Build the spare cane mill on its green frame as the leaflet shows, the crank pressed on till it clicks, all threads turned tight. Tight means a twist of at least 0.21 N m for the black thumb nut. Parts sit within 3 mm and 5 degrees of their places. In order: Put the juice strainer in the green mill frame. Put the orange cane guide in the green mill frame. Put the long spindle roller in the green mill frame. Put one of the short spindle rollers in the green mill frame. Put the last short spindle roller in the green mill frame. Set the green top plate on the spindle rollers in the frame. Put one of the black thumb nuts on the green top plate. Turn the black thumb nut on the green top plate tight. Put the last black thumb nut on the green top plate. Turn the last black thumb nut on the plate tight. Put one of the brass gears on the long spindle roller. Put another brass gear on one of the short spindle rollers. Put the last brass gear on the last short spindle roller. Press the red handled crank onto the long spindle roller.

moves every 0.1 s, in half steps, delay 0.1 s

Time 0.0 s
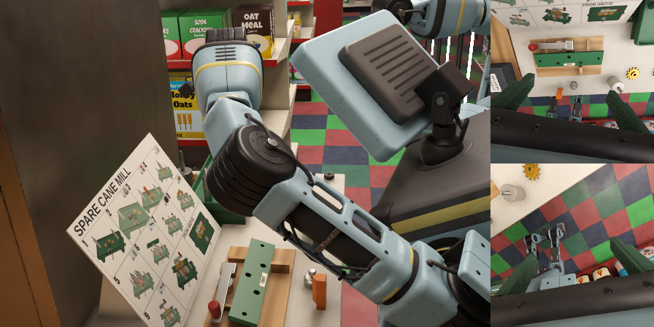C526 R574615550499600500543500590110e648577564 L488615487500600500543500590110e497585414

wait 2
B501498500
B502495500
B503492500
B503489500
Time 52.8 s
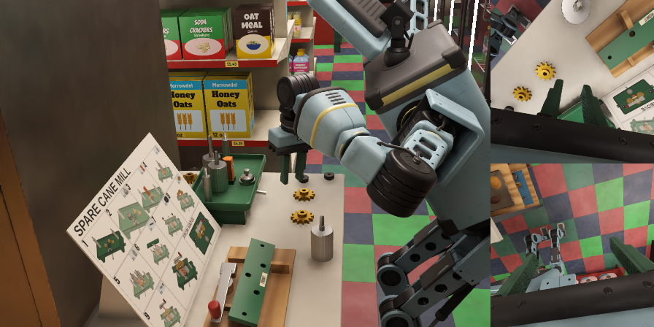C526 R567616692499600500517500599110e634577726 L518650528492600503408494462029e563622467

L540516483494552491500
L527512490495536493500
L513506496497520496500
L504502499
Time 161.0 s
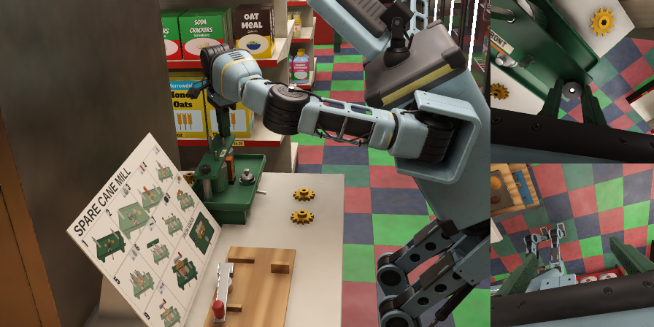C526 R567616692499600500517500599110e634577726 L474651609502600500467500594028e516613546

hold
hold
hold
L500500500504512501500
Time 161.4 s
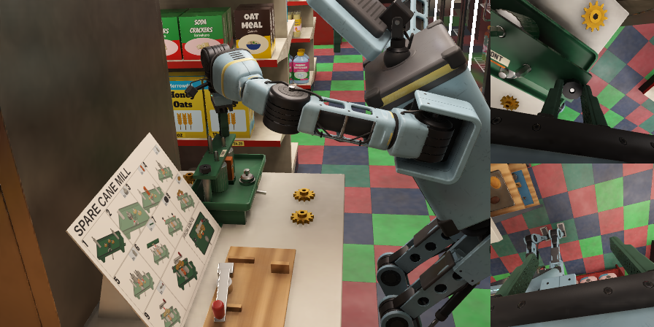C526 R567616692499600500517500599110e634577726 L474651609501600500481500598028e516612546

L500500500504522501500
L500500500502526500500
L500500500502528500500
L500500500502528500500
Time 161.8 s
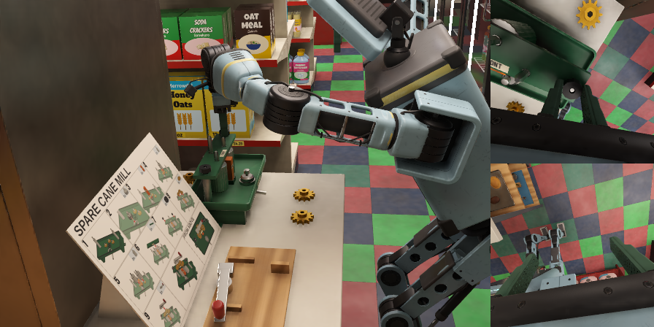C526 R567616692499600500517500599110e634577726 L474651609501600500494500600028e516613546

L500500500502526500500
L500500500502518500500
hold
hold
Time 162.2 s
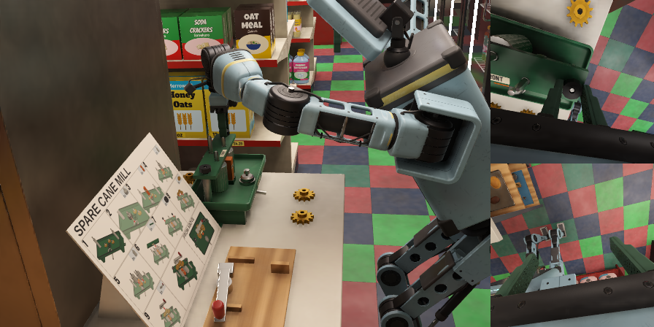C526 R567616692499600500517500599110e634577726 L474651609501600500511500599028e516613546

L500500500502508500500
L500500500504518499500
L500500500504522499500
L500500500502522500500
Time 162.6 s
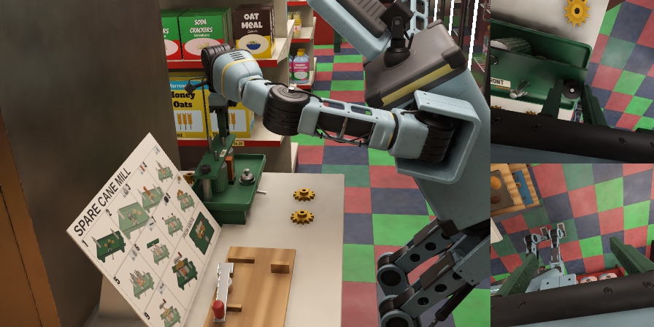C526 R567616692499600500517500599110e634577726 L474651609501600500519500598028e516613546

L500500500502522500500
L500500500504520499500
L500500500504514499500
hold
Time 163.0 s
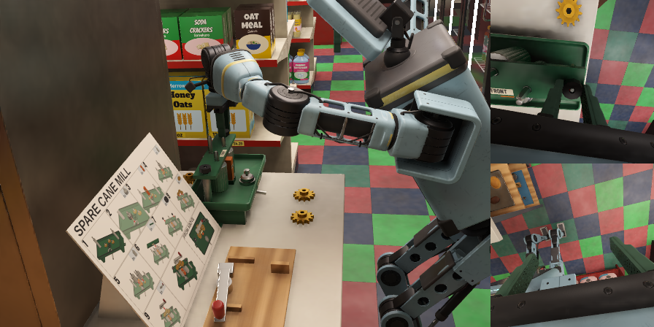C526 R567616692499600500517500599110e634577726 L474651609500600500531499595028e516614546

hold
L500500500502500500511
L500496500
L502480500
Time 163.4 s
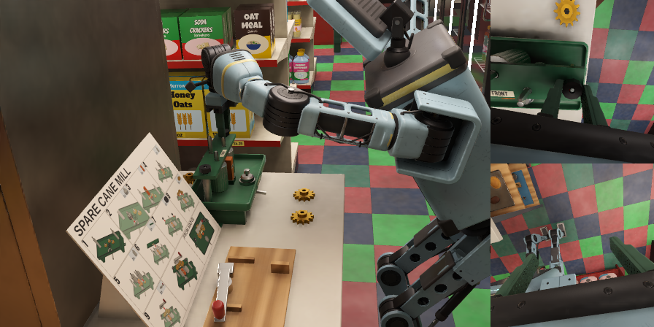C526 R567616692499600500517500599110e634577726 L474651609500600500533499594035e516614546

L509466494502498500500
L531470481502490500500
L555486467500480500500
L573508453500466498500
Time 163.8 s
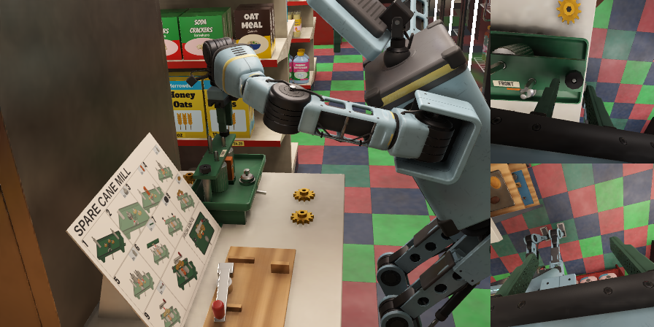C526 R567616692499600500517500599110e634577726 L477646607500600502530498595039e516611543

L583526450500456498503e510506411
L587538447500454498500e514508413
L587540447500454498500
L587542447500456498500
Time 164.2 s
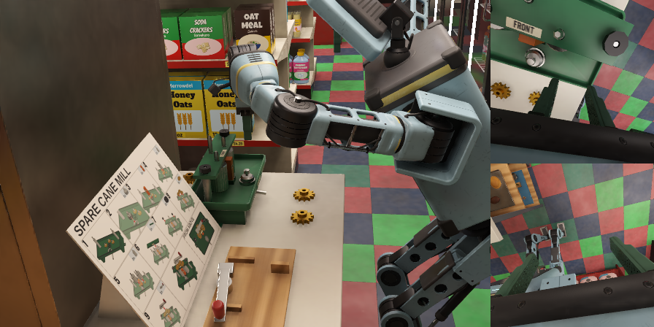C526 R567616692499600500517500599110e634577726 L494650597500600502502498600042e518612524

L587542447500456498500
L585544450500452498500
L581546452500452498500e524514439
L576554455500462498500e525514443
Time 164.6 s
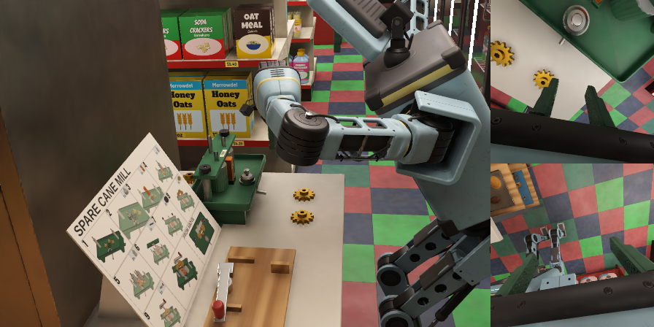C526 R567615692499600500517500599110e634577726 L512659585499600502468498595042e522616509

L565556461500474498500e521520454
L546548472500482498500e514520471
L530536483500486498500
L515520491
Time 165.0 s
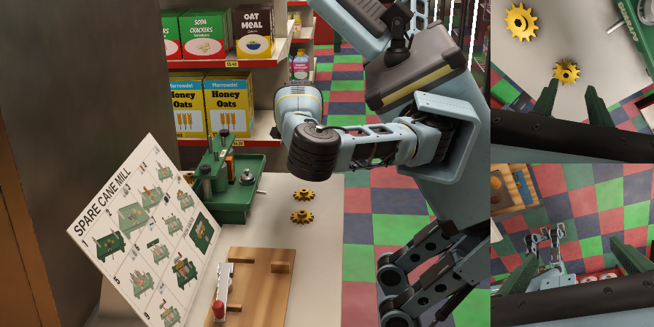C526 R567615692499600500517500599110e634577726 L526671577500600501447499585042e527620498

hold
hold
hold
L500504500500494500500
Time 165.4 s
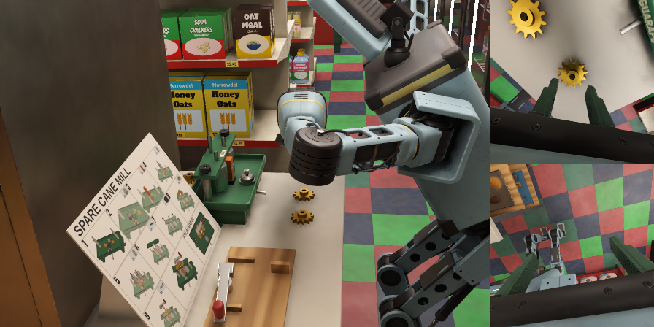C526 R567615692499600500517500599110e634577726 L527673576500600501445499584042e527620498

L500510500500486500500
L500516500500476500500
L500520500500470500500
L498522500500468500500
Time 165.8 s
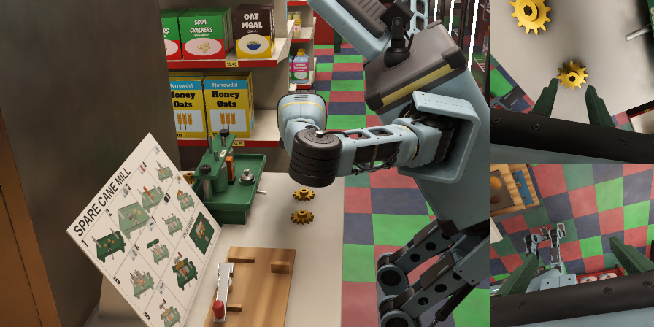C526 R567616692499600500517500599110e634577726 L527675576500600501435499576042e527621498

L498522500498468500500
L500520500498470498500
L500516500500474500500e498500502
L500522500500484500500
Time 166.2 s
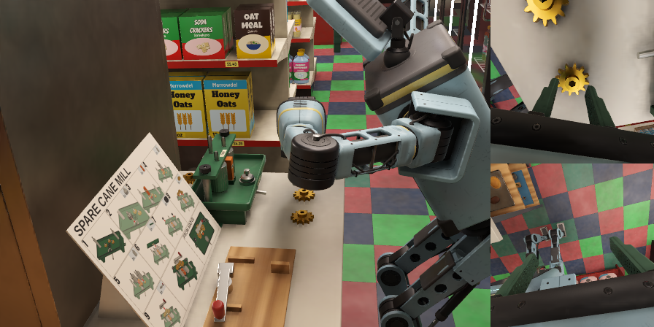C526 R567616692499600500517500599110e634577726 L527680576500600500419500559042e526624499

L500526500
L500520500
hold
hold
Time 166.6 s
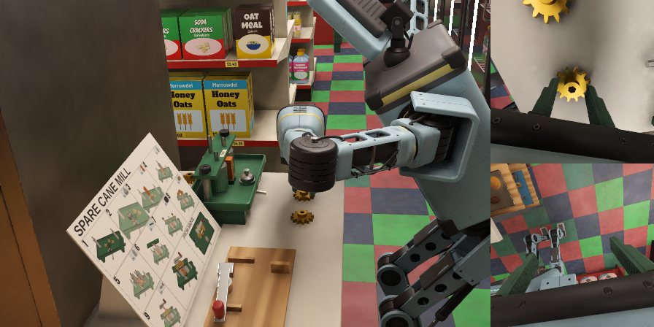C526 R567616692499600500517500599110e634577726 L527684576500600500416500555042e526625499

L500500500500500500460
L500500500500500500460
L500500500500500500465
hold
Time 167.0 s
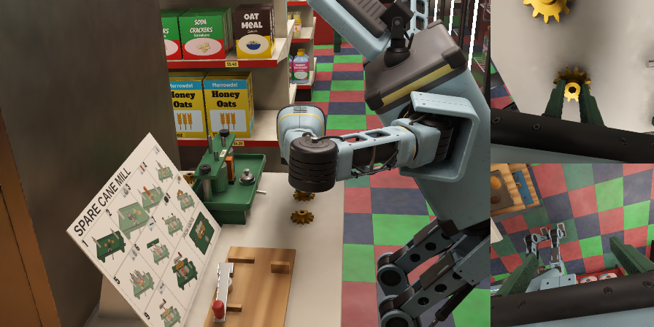C526 R567615692499600500517500599110e634577726 L527684576500600500416500555022e526625499

hold
hold
L498482500
L496460501
L484440501500502500500
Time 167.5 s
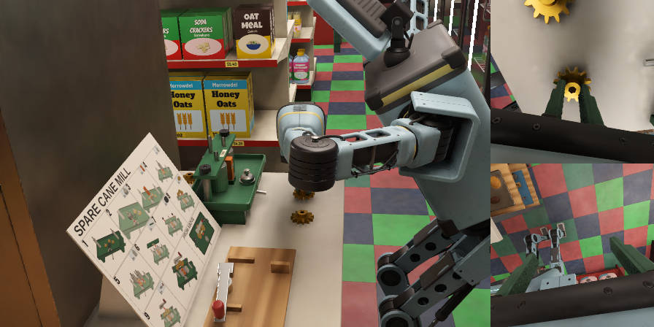C526 R567616692499600500517500599110e634577726 L527682576500600500416500555022e526625499

L470428503
L454422504500502500500e502462512
L440420506e500460514
L430422507500504500500e495468521
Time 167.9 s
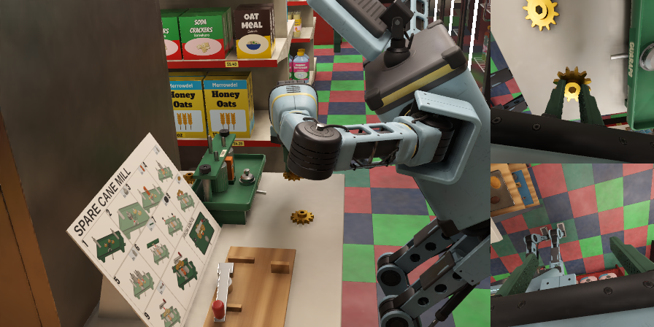C526 R567616692499600500517500599110e634577726 L519666576500600501417500556022e527618499

L422428507500506500500e492474526
L416432508500506502500e489476532
L416436508e488476536
L414436508498504502500e488474540
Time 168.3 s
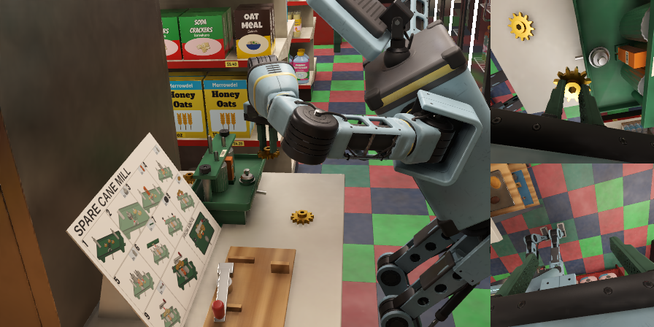C526 R567615692499600500517500599110e634577726 L502650578501600501419500559022e525612505

L416438508498504502500e489470546
L414438508500506500500e495456554
L412440506500506500500e494458562
L412456506
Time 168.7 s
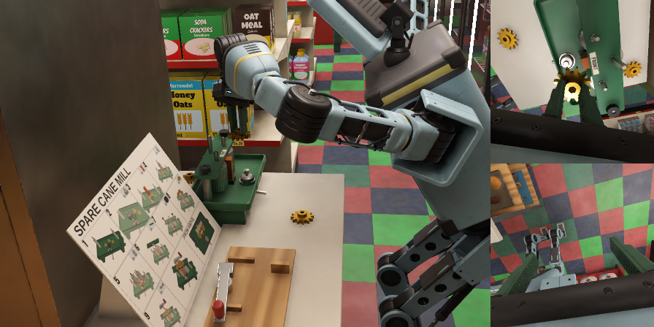C526 R567616692499600500517500599110e634577726 L484637580501600501422501562022e523604515

L414476508498502502500
L434502505498502502500
L456516503
L478516502
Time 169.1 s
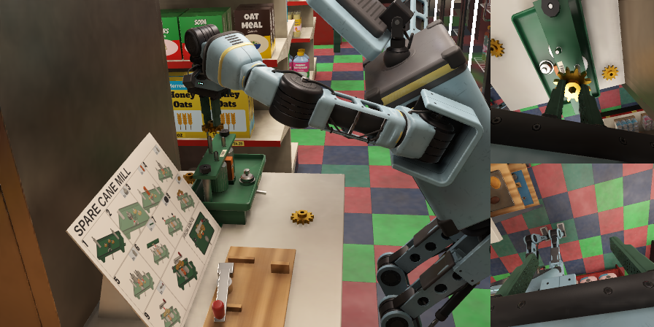C526 R566616692499600500517500599110e634577726 L468633581501600500423500564022e520602529

hold
hold
hold
L500502498500494500500
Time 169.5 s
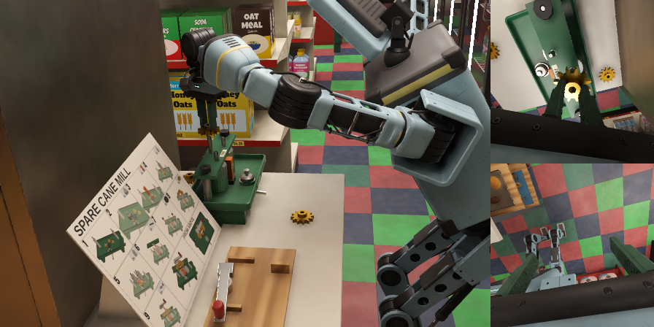C526 R567615692499600500517500599110e634577726 L467634582500600500423500564022e520603531

L500506498500486500500
L500510498500484500500
L500510500500484500500
L500512500
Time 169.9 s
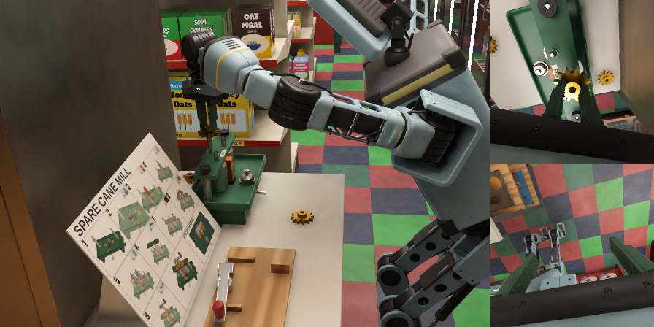C526 R567615692499600500517500599110e634577726 L466636581500600500417500556022e520603530

L500516500
L500520500500502500500
L502522500500508500500
L502528500500514500500
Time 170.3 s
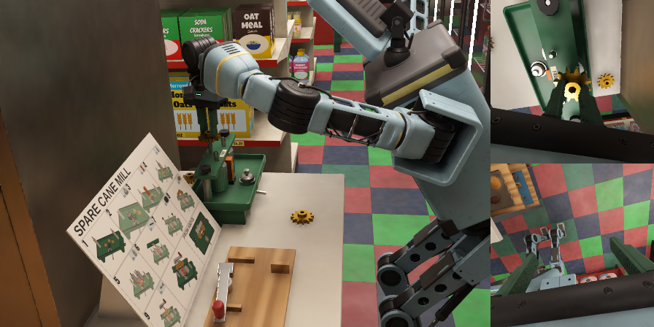C526 R567615692499600500517500599110e634577726 L466640581500600500416500555022e519605529

L500530500500516500500
L500528500500510500500
L500524500500504500500
L500522500500502500500
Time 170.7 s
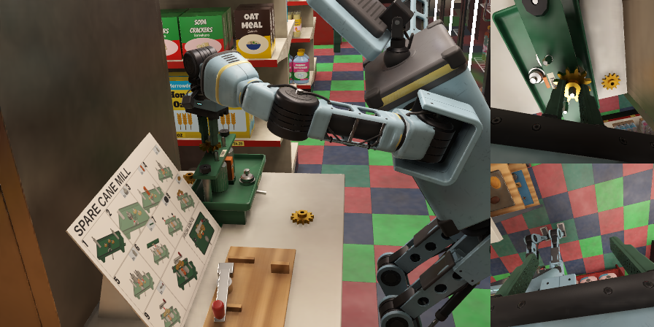C526 R567616692499600500517500599110e634577726 L466646581500600500422500562022e518608527

L502520500
L502512500
hold
hold
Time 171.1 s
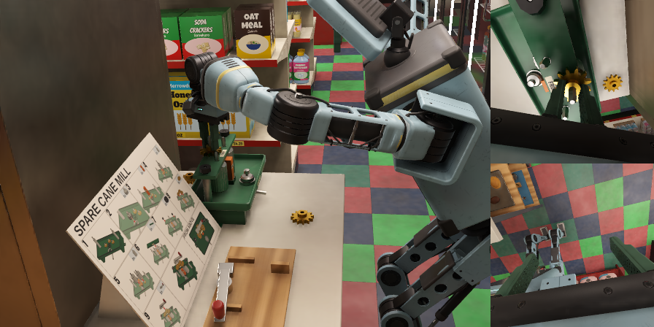C526 R567616692499600500517500599110e634577726 L466649581500600500422499563022e518610526

L500500500500500500500
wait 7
L500500500500500500511
hold
hold
hold
L500496500
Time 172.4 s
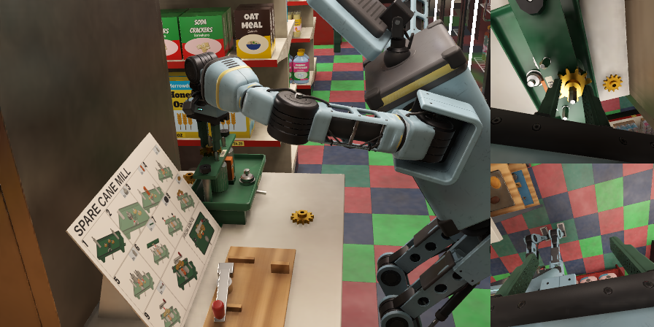C526 R567615692499600500517500599110e634577726 L466649581500600500422500563033e518610526

L502480498
L507460495500498500503
L520440489500494500500
L533432480500490500505
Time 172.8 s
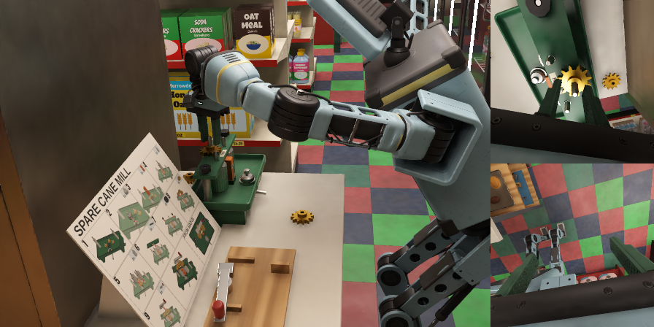C526 R567616692499600500517500599110e634577726 L468643580500600501421499562036e519608526

L554438469500486498500
L570454460500484498500
L581474450500482500500
L589490447500482500500e541494414
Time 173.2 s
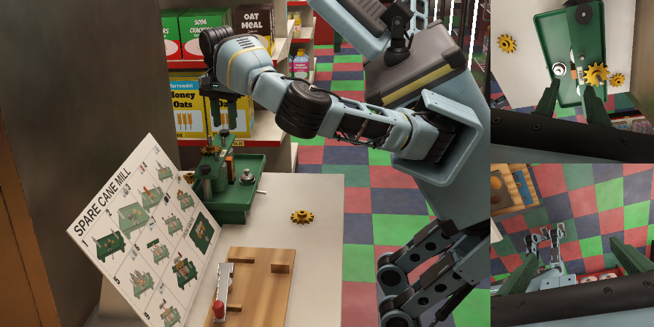C526 R567616692499600500517500599110e634577726 L480632573500600500415500553038e523603517

L593500446500482498500
L594500446500482498503
L594500446500482498500
L593504446500482498500
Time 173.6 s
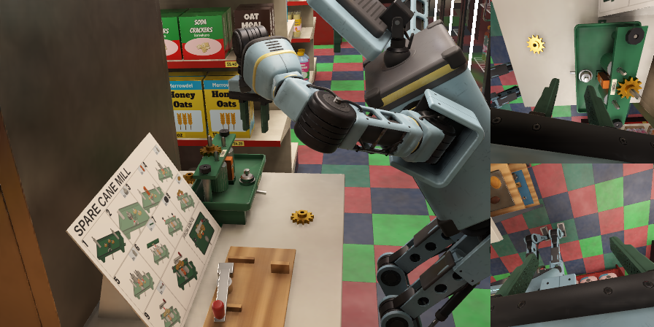C526 R567616692499600500517500599110e634577726 L500631561499600500409499541041e532603499

L587518449500482498500e552516433
L576538457502482498500e551520439
L554568471502484498500
L530594483500488498500
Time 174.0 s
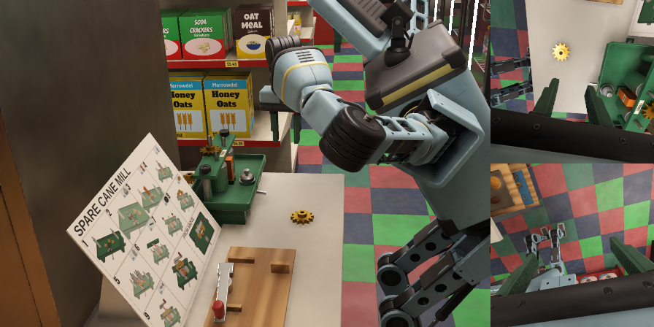C526 R567615692499600500517500599110e634577726 L517637551499600501404499529041e543606484

L518606489500488498500
L519602491500488498500
L519598491500490500500
L517590491500492500500e517532479
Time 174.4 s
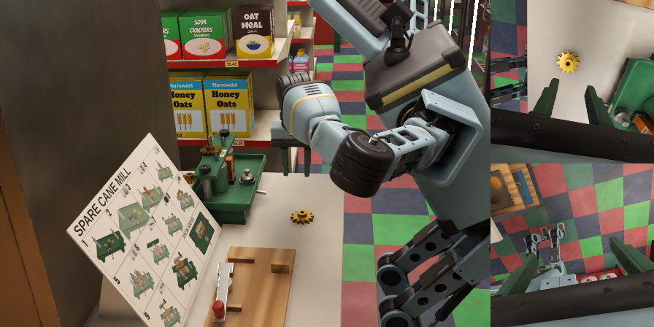C526 R567616692499600500517500599110e634577726 L521659549500600500402500520041e547616478

L513570492500492500500
L509544494
L504520497
hold
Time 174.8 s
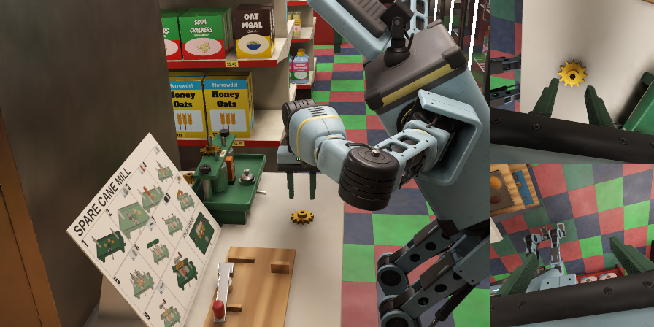C526 R567615692499600500517500599110e634577726 L524672547500600500401500515041e549622474

hold
L500500500
L500506500502506500500
L500510500502512500500
L500516500500520500500
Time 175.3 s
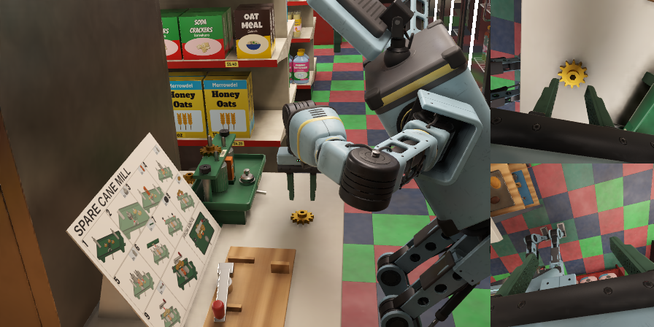C526 R567615692499600500517500599110e634577726 L524673547500600501402500517041e549623474

L498522502500526500500
L498526502500530500500
L498524500500532500500
L500520500500528500500
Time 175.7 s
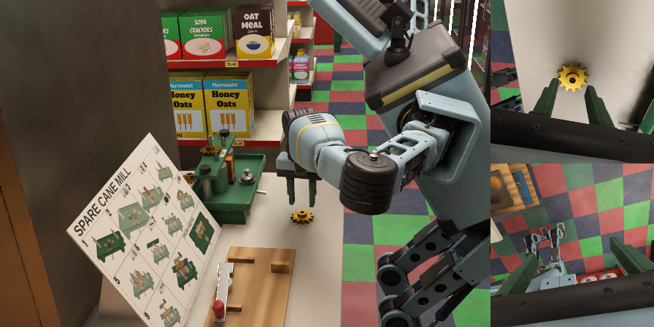C526 R567616692499600500517500599110e634577726 L523677547500600501406500535041e549625474

L500518500500522502500
L500522500
L500526500500504500500
L500518500
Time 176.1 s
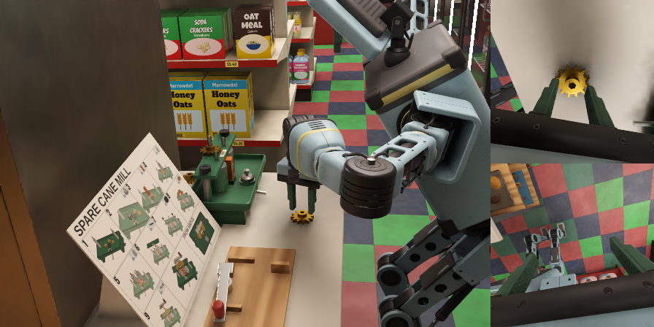C526 R567615692499600500517500599110e634577726 L523682547500600501413499550041e549627474

hold
hold
L500500500500500500460
hold
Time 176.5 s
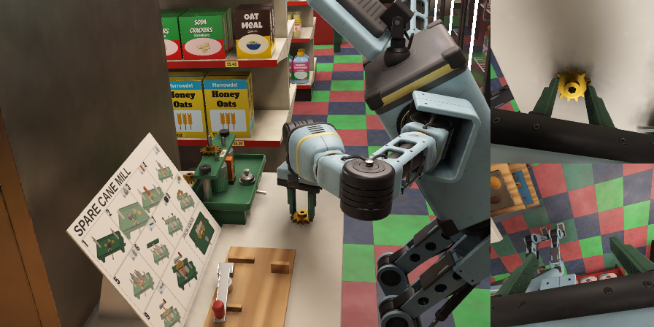C526 R567615692499600500517500599110e634577726 L523684547500600501413500550041e549628474

hold
hold
hold
hold
Re500500500 L500482500e502486500
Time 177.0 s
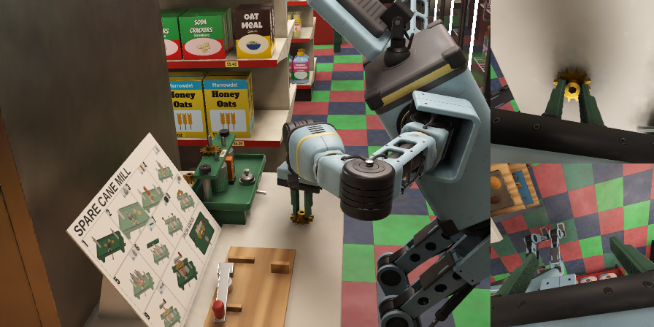C526 R567615692499600500517500599110e634577726 L523684547500600501413500550022e549628474

L496462501
L487446504500498500500
L477436510
L462428516500498500500
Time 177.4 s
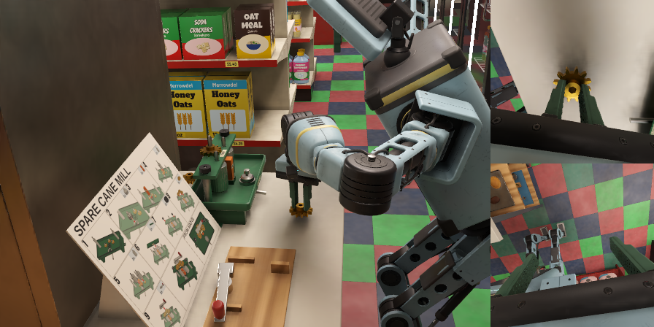C526 R567615692499600500517500599110e634577726 L522677548500600501413500549022e548624475

L449424521500498500500
L437428525500496500500e464462538
L430432528500496500500e461460545
L426438528500496500500e460462551
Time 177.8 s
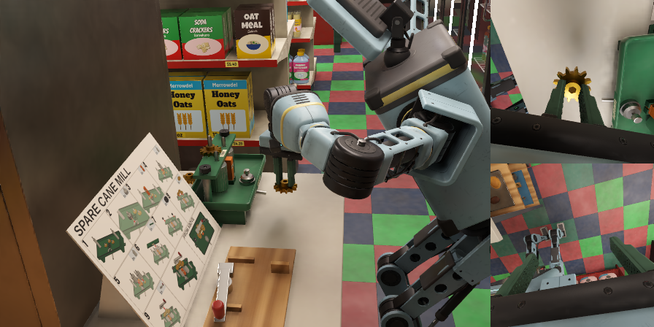C526 R567616692499600500517500599110e634577726 L512662552500600501412500548022e542617481

L424440531500496502500
L424442531500496502500
L424442531498496502500
L422444531498494502500
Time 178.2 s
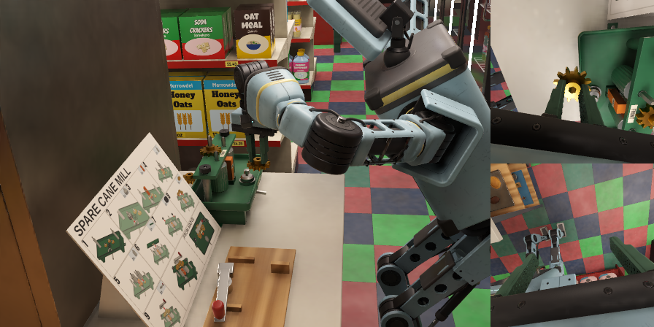C526 R567615692499600500517500599110e634577726 L494647559501600501411500545022e531609496

L420450531500494502500
L420466531
L428488528500498500500
L447508521e480496548
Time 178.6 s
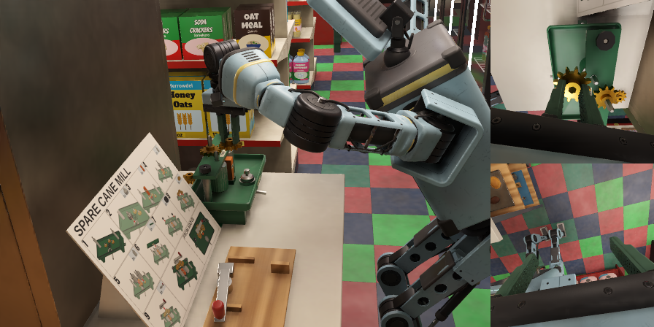C526 R567615692499600500517500599110e634577726 L479638565501600501409500542022e526606508

L465520512498498502500
L485516505
hold
hold
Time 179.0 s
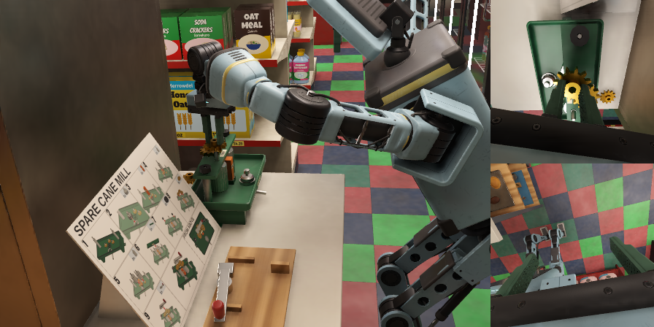C526 R567616692499600500517500599110e634577726 L471640569500600501409500541022e523606515

hold
L500506502
L503512504
L502518502
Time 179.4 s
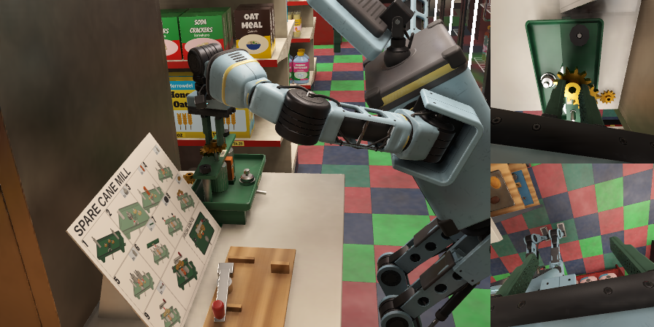C526 R567616692499600500517500599110e634577726 L471642569500600501409500541022e523606515

L500520500
L500522500
L500522500
L502522500
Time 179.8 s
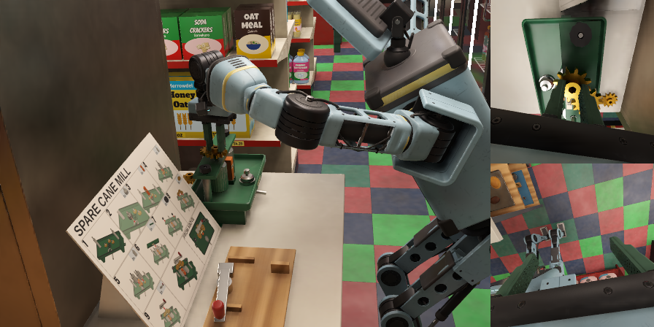C526 R567615692499600500517500599110e634577726 L471646569500600501409500541022e522608514

L502520502
L500512502
hold
hold
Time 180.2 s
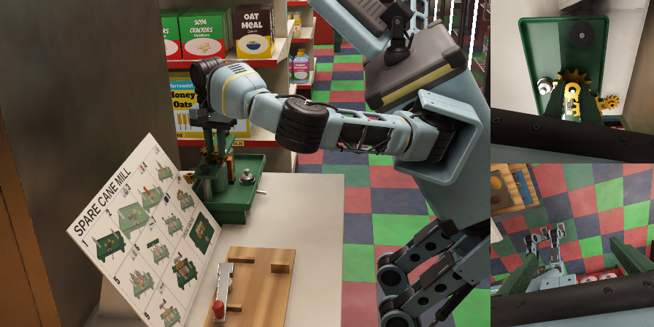C526 R567615692499600500517500599110e634577726 L471649569500600501409500541022e522610513

L500502500500500500511
hold
hold
hold
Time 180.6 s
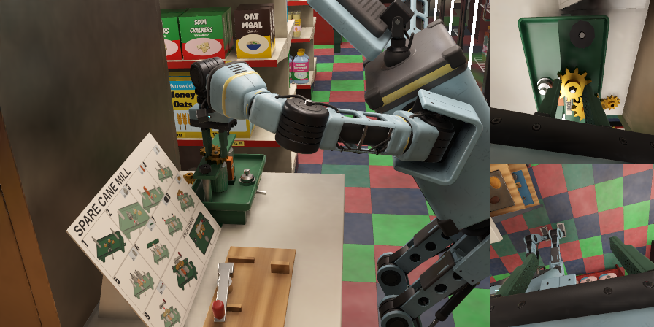C526 R567616692499600500517500599110e634577726 L471650569500600501409500541033e522610513

L500490500
L500472500
L500448500
L500430500
L500430500
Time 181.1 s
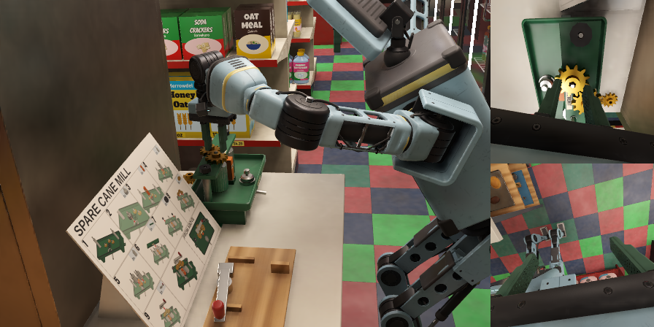C526 R567616692499600500517500599110e634577726 L471644569500600501409500541033e522607514

L500446500
L500468500
L500486500
hold
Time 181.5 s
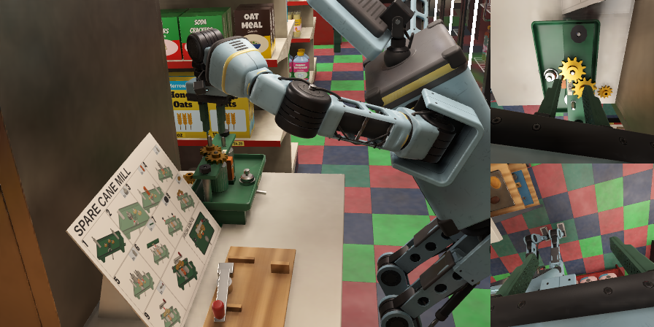C526 R567616692499600500517500599110e634577726 L471632569500600501409500541033e523602518

hold
B500500499
B500500490
B500500473
B500499455
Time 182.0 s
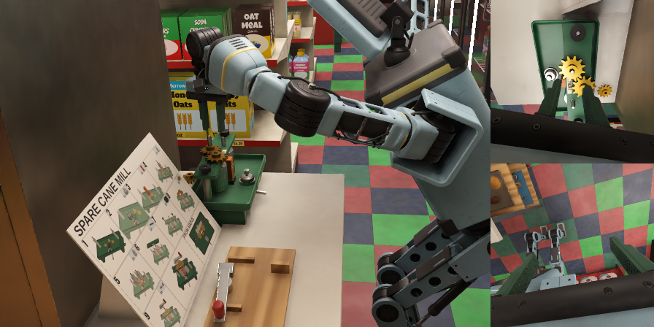C526 R567615692499600500518500598110e635577726 L471632571500600501409500542033e522602519

L500500502 B501499444
B501499439
B500499443
B500499454
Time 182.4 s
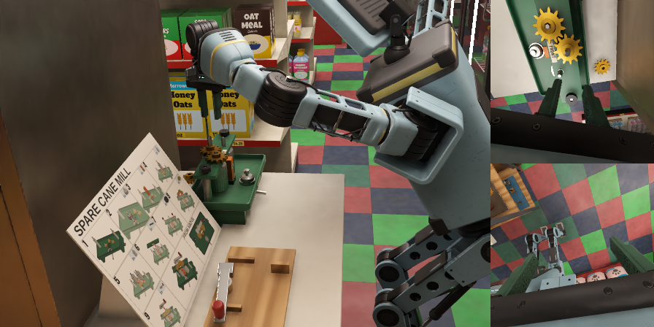C526 R584616702499600500535500594110e660577722 L467632599500600501418500557033e508602541

B500499471
hold
hold
hold
